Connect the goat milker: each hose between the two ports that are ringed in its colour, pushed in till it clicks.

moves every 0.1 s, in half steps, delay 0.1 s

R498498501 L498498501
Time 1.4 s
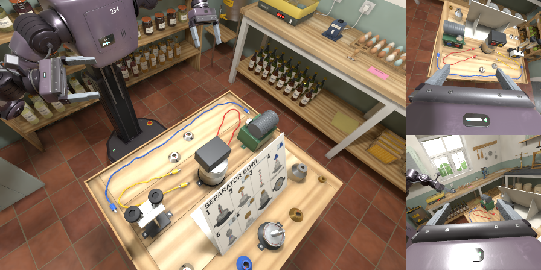C556 R435601364595507530528521406110e329652377 L518620441530573439425478437110e493586555

R498494501 L497494502
R497480502e500482500 L497480502e500482500
R497464502e500464500 L498464501e500464500
R498452504e500454497 L500452503e497452500
R498450504e501454494 L498450504e497450500
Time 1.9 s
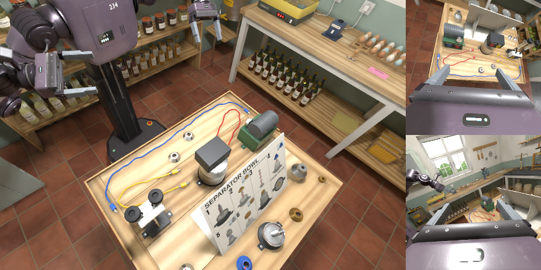C556 R435594364595507530528521406110e329645376 L518613441530573439425478437110e492579555

R498454501e499456496 L497454502e497452500
R498458501e500458497 L498458501e499456498
R498464501e500462503 L498464501e502462499
R498476501e497468510 L500476503e504474499
hold
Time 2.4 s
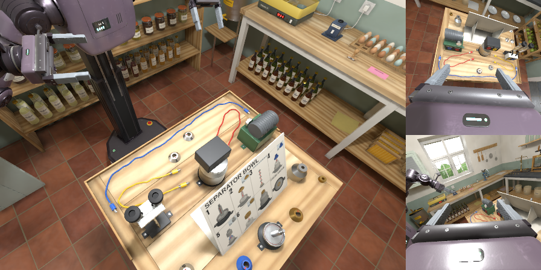C556 R435583364595507530528521406110e329634377 L518602441530573439425478437110e493569555

hold
hold
hold
hold
B502501498
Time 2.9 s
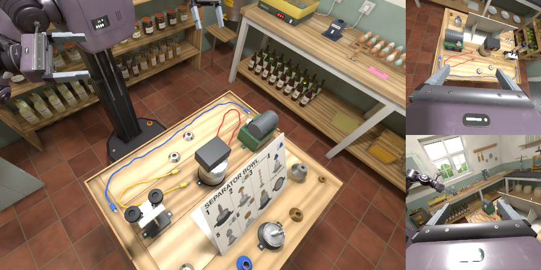C556 R435583364595507530528521406110e329634377 L518602441530573439425478437110e493569555

L497498502 B511505490
B524511478
B535517468
B539519464
B537518466
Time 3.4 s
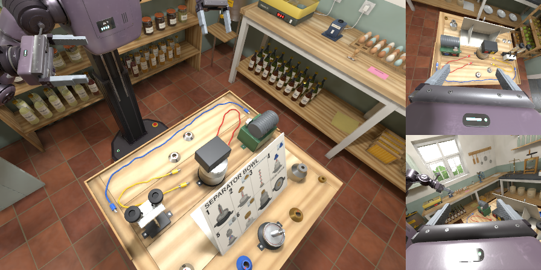C556 R439583357598507521519521404110e335634379 L529602426524573436420478444110e515568542

B530514473
B516507485
hold
hold
hold
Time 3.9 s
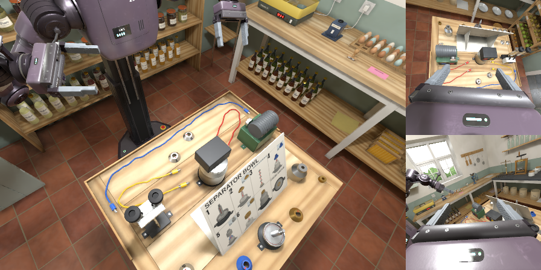C556 R443583352598507516514522403110e340635381 L536602416521573435417478448110e528569533

hold
hold
hold
hold
hold
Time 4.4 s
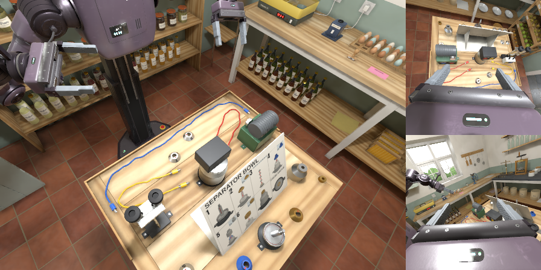C556 R444584352598507516514522403110e339634380 L537603416521574436417478448110e527568533

hold
hold
R504520492501502507460 L500522497498504504460
R514542482501506514460 L505548491499510508460
R520562474502510522460 L506570488497514510460
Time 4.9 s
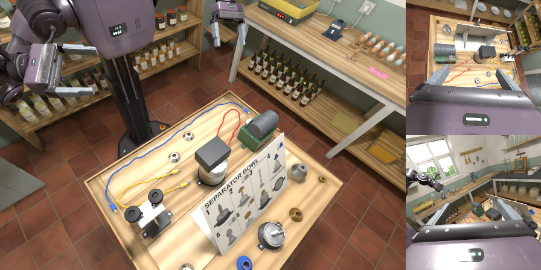C556 R443586351598511515512522403110e339633380 L535606416518573434417476451110e528572533

R519578469503514526500 L500586487497518510460
R518588468504516530460 L493596485497522505460
R516594469504518530460 L489600486499522498460e491592489
R514598469504520530466 L482602486500522490470e484554502
R511600469504522530500 L480602488500524484500e485536504
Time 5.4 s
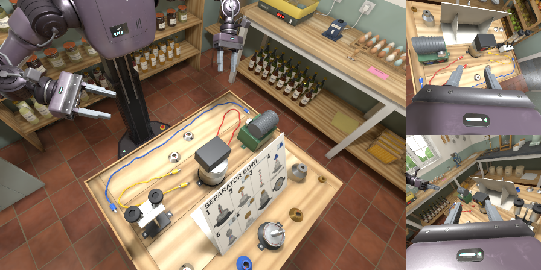C556 R450613341592539500489526404041e334626378 L535634411501573431409473470037e529603529

R510602471502522529500 L478602485502526480500e492534493
R510604474504524528500 L478600482504526476500e496540482
R505602478504524528500 L481598476506526475500e496556470
R501600482503524526500 L488598472509526475500e495568455
R495592484504526525500 L491594463512528480500e497572438
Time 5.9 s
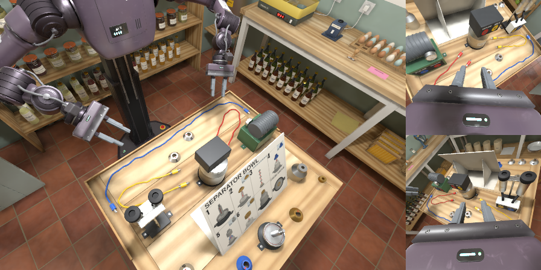C556 R452642334577562483462522410036e332619373 L530663404500576435400494493036e528617523

R489582486506526526500 L495592458515530483500e497570426
R480572485504524528500 L501588450516530488500
R473562486506524526500 L505584445518530491500
R469550486506524526500 L508582445519532495500
R463544486504524528500 L510582451519530498500
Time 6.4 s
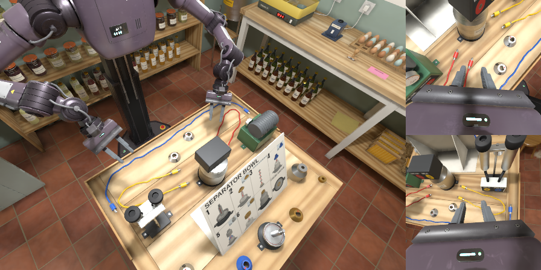C556 R447661329553580471437513423036e336612363 L531688390491586450403503523036e528632498

R463552489504524528500 L508576465514524499500
R465564492504524525500 L502566480512520498500
R473574496501522520500 L499550493507512499500
R482578499498518517500 L500532500503506500500
R488566502497512512500 L498516504
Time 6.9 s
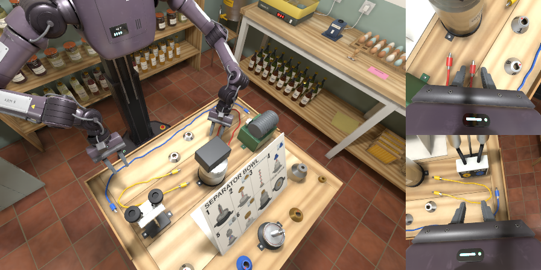C556 R439680326528589463421499439036e345621360 L532704383484590461408500539036e528634484

R494550502498508507500 L500504503
R497526502500504503500 L500498503500500500500
hold
R498498501
hold
hold
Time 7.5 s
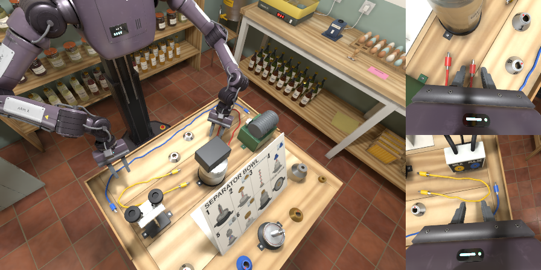C556 R438687326523590462419496442036e346624362 L532705384483591461408500539036e528634483

hold
hold
R498498504 L500498503
hold
R500498503
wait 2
L496518508
L494536512
